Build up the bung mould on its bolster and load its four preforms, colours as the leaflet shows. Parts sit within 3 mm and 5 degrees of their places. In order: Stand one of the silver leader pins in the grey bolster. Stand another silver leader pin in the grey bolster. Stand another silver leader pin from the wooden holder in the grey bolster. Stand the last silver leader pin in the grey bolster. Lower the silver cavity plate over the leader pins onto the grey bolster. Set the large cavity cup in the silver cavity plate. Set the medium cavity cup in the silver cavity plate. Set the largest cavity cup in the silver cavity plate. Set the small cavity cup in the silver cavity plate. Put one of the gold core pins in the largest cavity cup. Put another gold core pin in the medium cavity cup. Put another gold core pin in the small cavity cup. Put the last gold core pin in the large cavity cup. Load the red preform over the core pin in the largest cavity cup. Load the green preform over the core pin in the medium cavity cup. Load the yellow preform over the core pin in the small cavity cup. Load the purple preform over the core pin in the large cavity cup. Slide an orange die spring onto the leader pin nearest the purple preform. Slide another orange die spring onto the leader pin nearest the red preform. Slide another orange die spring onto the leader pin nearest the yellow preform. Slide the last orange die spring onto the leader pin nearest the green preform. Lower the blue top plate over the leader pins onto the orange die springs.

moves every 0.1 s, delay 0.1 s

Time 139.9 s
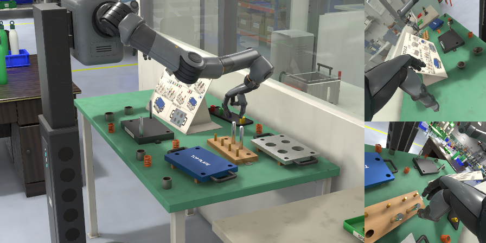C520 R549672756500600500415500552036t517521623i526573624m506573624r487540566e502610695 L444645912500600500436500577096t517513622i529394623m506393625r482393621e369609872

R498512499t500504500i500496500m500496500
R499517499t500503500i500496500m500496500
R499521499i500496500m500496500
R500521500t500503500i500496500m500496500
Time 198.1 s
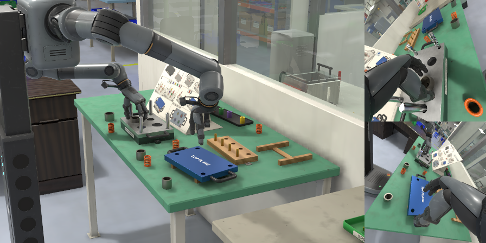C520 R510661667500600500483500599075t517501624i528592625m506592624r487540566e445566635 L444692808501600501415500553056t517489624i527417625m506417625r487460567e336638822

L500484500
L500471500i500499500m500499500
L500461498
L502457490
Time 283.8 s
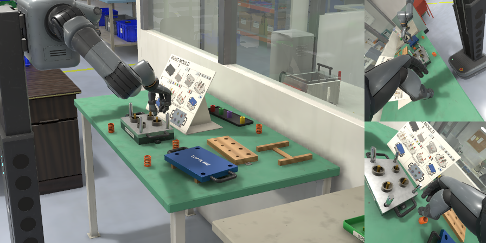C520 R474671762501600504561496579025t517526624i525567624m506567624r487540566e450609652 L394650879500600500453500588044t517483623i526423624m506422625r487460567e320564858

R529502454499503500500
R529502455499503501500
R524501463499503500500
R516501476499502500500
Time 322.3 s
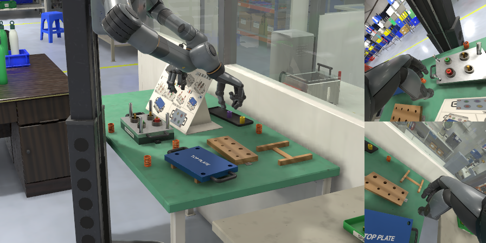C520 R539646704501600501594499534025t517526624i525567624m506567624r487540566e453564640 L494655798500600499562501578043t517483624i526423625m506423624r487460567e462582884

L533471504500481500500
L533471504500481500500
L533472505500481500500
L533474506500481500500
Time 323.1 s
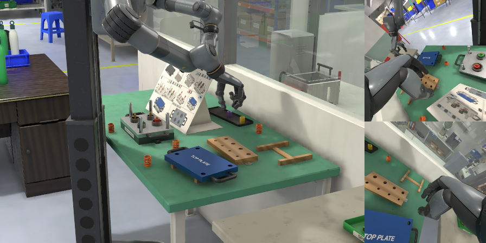C520 R539646704501600501594499534025t517526624i525567624m506567624r487540566e453564640 L522632803500600500512500599043t517483624i526423625m506423624r487460567e464573887

L542489527500486500500
L543493531500487500500
L543497533500488500500
L542502534501488500500
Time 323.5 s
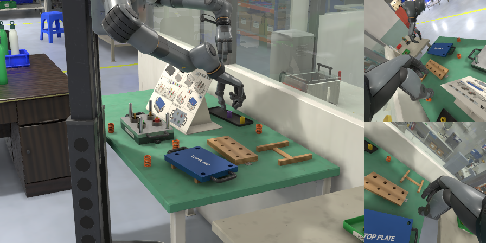C520 R539646704501600501594499534025t517526624i525567624m506567624r487540566e453564640 L540626814500600499490501600043t517483624i526423625m506423624r487460567e467571887

L541508534501486500500
L537520530501488499500
L530534523501492499500
L520545515
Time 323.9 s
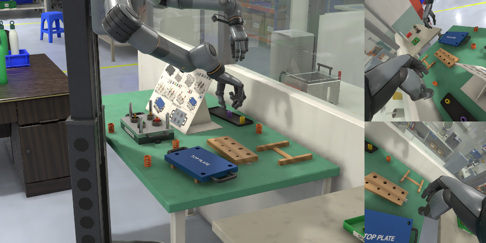C520 R539646704501600500594499534025t517526624i525567624m506567624r487540566e453564640 L557630828500600500472500596043t517483624i526423625m506423624r487460567e471574885

L510551508
L505554503
L502555501500499499500
L501555501
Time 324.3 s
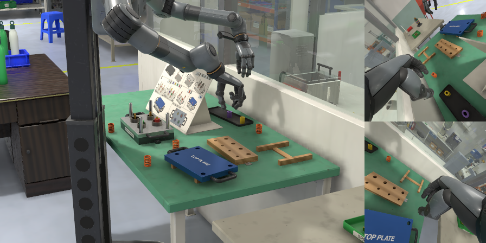C520 R539646704501600500594499534025t517526624i525567624m506567624r487540566e453564640 L564651833500600500469500595043t517483624i526423625m506423624r487460567e475583878

L501555501
L502552501
L501547500
L501541500
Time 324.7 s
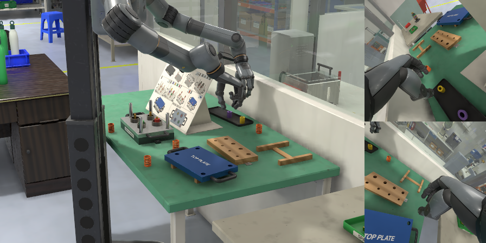C520 R539646704501600500594499534025t517526624i525567624m506567624r487540566e453564640 L564677834500600499468501595043t517483624i526423625m506423624r487460567e480595867

L500536500501500500500
L499529500
L500518500
L500510500
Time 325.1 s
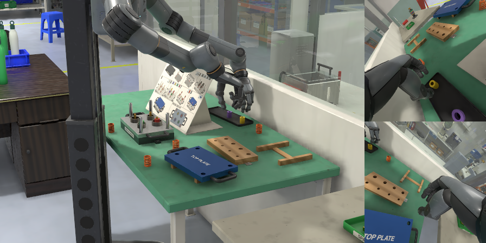C520 R539646704501600500594499534025t517526624i525567624m506567624r487540566e453564640 L565690833500600500468500595043t517483624i526423625m506423624r487460567e484598860

L500503500
hold
hold
hold
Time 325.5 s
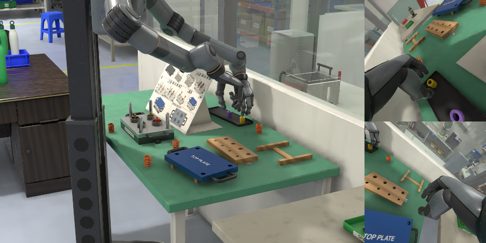C520 R539646704501600501594499534025t517526624i525567624m506567624r487540566e453564640 L565693833500600500468500595043t517483624i526423625m506423624r487460567e485599858

L500503499t500494500i500505500m500505500
L500507497
L500512497t500494500i500505500m500505500
L500516498t500495500i499505500m500505500
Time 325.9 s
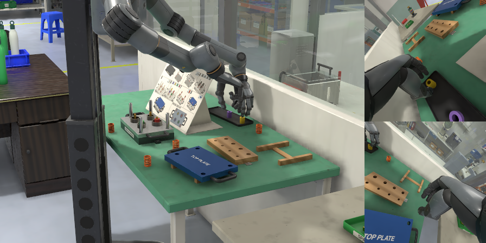C520 R539646704501600500594499534025t517526624i525567624m506567624r487540566e453564640 L565695833500600500468500595034t517478624i526427625m506428624r487460567e485599857

L500513499t500496500i499505500m500505500
L500508499t500496500i499505500m500505500
Lt500496500i499506500m500505500
Lt500496500i499506500m500505500
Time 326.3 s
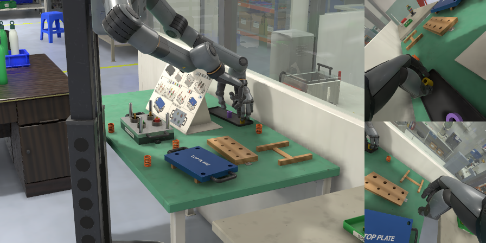C520 R539646704501600501594499534025t517526624i525567624m506567624r487540566e453564640 L565700832500600500468500595022t517473624i525434625m506434624r487460567e489600851

Lt500495500i499506500m500505500
L500500500501501500500t500495500i499506500m500505500
Lt500500499i499506500m500499500
L500500500500500500500t500496499i500502499m500501499
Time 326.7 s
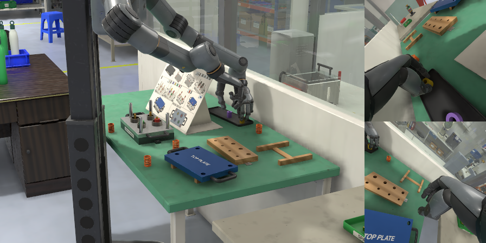C520 R539646704501600500594499534025t517526624i525567624m506567624r487540566e453564640 L565700832500600500469500595015t517471624i525439625m506438625r487460567e489600851

Lt501491497i500503498m500503498r500500498
Lr500500497
Lt501493498m500503499
Li500504499r500500497
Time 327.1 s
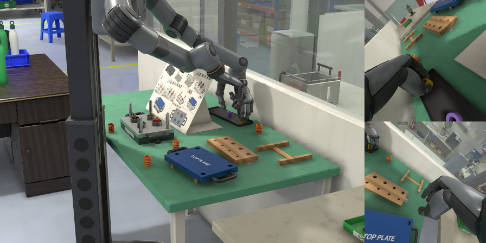C520 R539646704501600501594499534025t517526624i525567624m506567624r487540566e453564640 L565700832500600500469500595014t517469623i525439625m506438624r487459564e489600851

Lr500500497
Lr500500497
L500499500r500500497
L500493500
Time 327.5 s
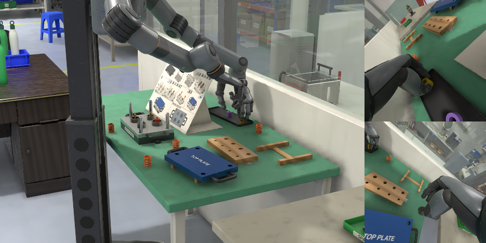C520 R539646704501600501594499534025t517526624i525567624m506567624r487540566e453564640 L565700832500600500469500595014t517469623i525440625m506438624r487459561e489600851

L500486500r500499497e492495516
L500474501
L500463501
L499453500
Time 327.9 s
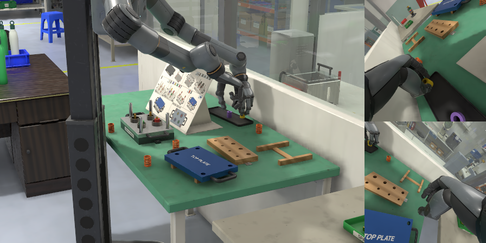C520 R539646704501600501594499534025t517526624i525567624m506567624r487540566e453564640 L565691832500600501469499595014t517469623i525440625m506438624r487459558e486598858

L498449499t501492499m500504499r500499499
L498446499t501491498i500505498
L498444498499500500500m500505498
L498443498t501490497
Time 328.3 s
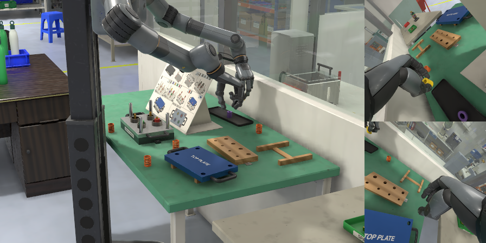C520 R539646704501600501594499534025t517526624i525567624m506567624r487540566e453564640 L564669832501600501469499595014t517469623i525440625m506438624r486458557e478592870

L498444499e494476520
L498443499e496474519
L496444499
L487447501
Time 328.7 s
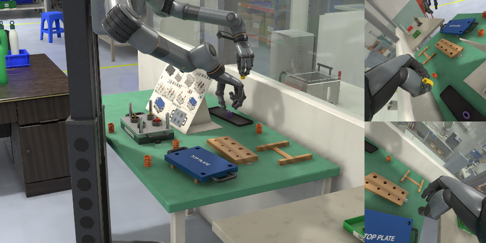C520 R539646704501600501594499534025t517526624i525567624m506567624r487540566e453564640 L563644831501600501469500595013t517469623i525440624m506438624r486458557e475581880

L477451503499501501500
L463464504499504501500
L452478506499507500500
L446490508500507500500
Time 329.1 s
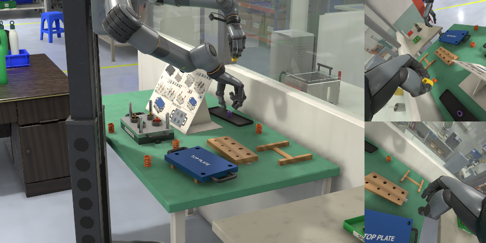C520 R539646704501600501594499534025t517526624i525567624m506567624r487540566e453564640 L550626832501600500472500596013t517469623i525440624m506438624r486458557e467570888

L444498508500507501500
L444502508500507501500
L444505507499507501500
L445511505499508500500
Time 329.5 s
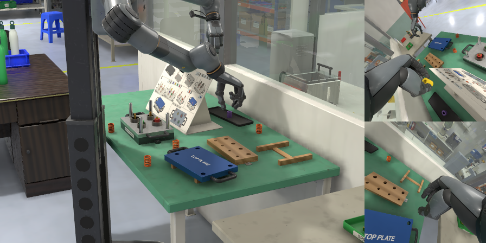C520 R539646704501600501594499534025t517526624i525567624m506567624r487540566e453564640 L527625835501600501483499599013t517469623i525440624m506438624r486458557e449557893

L447518503500509500500
L451526500500513501500e474501496
L457534496500517501500e491500498
L463540492500519500500
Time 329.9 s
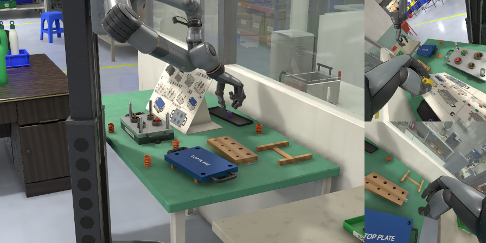C520 R538646704501600501594499534025t517526624i525567624m506567624r487540566e453564640 L504634836500600500500500600013t517469623i525440624m506438624r486458557e432555892

L467544490501519500500
L468545489501519500500
L467544489500518500500
L467541488499518500500
